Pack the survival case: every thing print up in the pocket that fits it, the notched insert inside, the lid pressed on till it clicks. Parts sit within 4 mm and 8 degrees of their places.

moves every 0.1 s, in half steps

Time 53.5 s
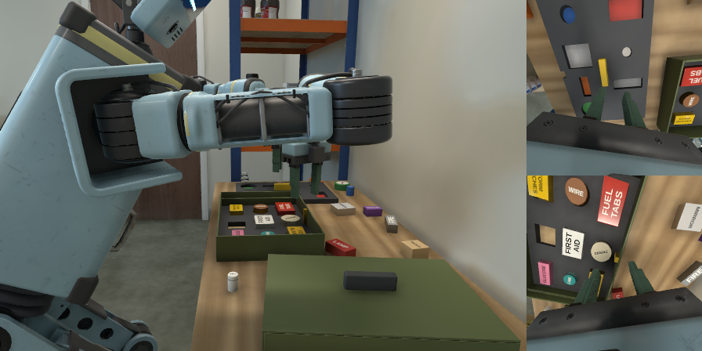C513 R527563461500600500584500554050e532507386 L511564535500600500482500402030e440506567

R589500442500516500500 L532530536500448500500
R589502444499516498500 L522536524499462498500
R589500444499516498500 L513536515499478498500
R589498444500516500500 L505526509500490500500
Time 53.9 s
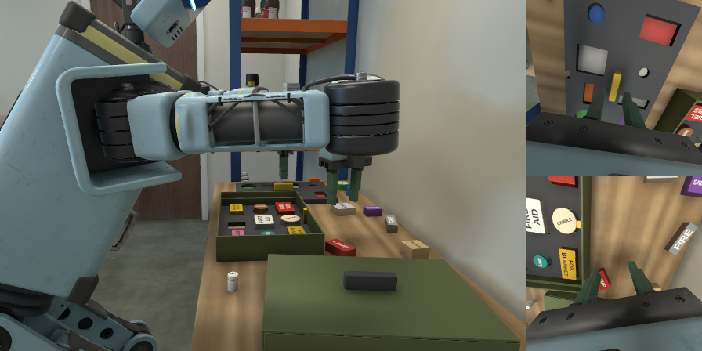C513 R545563450500600500590500545050e530509374 L515571540500600500506500400030e442510565

R589500444500516500500e493502473 L503512503
R589504444499516498500e493496477 L502504499
R589510444499516498500
R584524448500516500500
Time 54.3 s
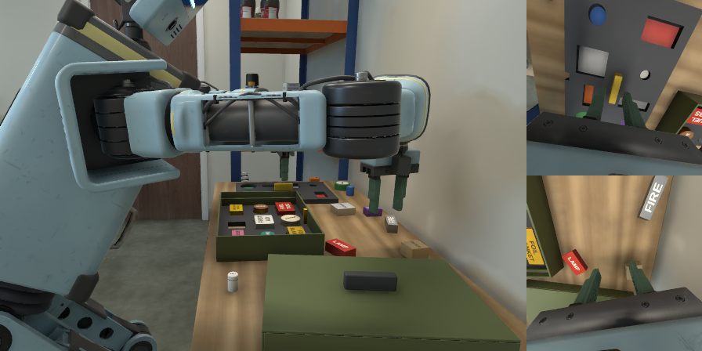C513 R567564436500600500595500532050e529509369 L516573540500600500507500400030e442510565

R575542453500514500500 L498504501500498500500
R558546465499510498500
R537544478499506498500 L500498500500500500500
R518532490499504498500
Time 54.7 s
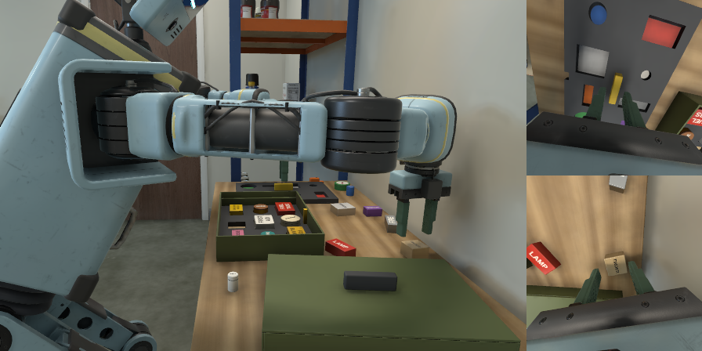C513 R578574429500600499597501525050e529514369 L516573540501600500508500400030e442510565

R505518496
R500506500
hold
hold
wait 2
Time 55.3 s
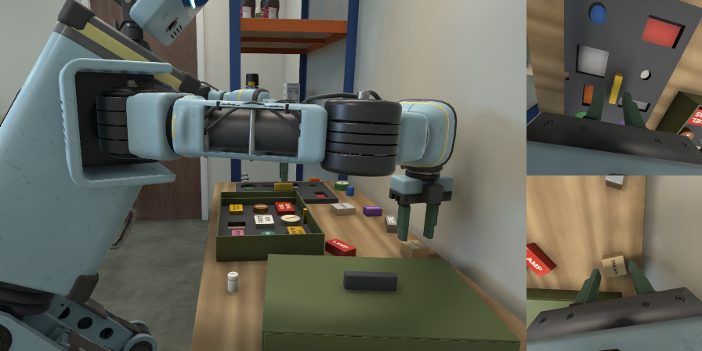C513 R578575429500600499597500525050e529515369 L516573540500600500508500400030e442510565

R502510499 L499506498
R501520497 L499512498
R499526498 L501520497
R500526500 L501528497
